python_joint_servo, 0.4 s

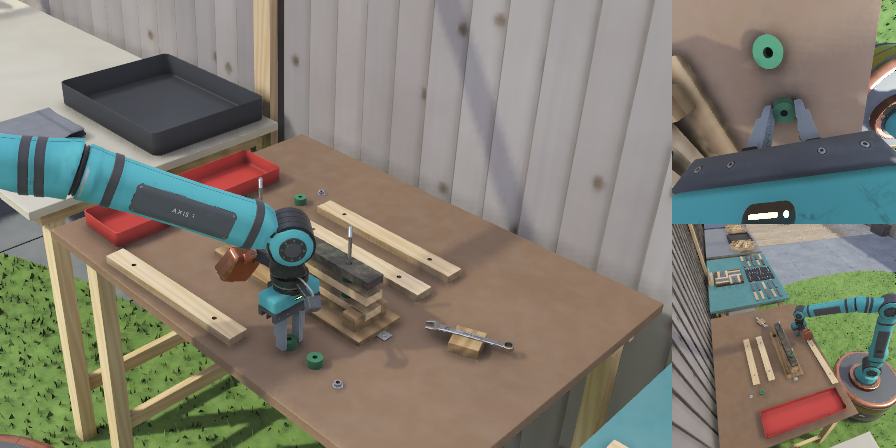R joints 48 6 107 0 66 -125, 485 -472 20, 0 0 -100, -98 22 0, 29. Camera -587 -1222 1052, 73 45 -51, 54 -84 3
arm.servo_j([0.838, 0.113, 1.872, -0.004, 1.153, -2.185])
arm.gripper.move(0.029)

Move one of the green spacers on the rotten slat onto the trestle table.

arm.servo_j([0.837, 0.114, 1.872, -0.004, 1.153, -2.184])
arm.gripper.move(0.047)
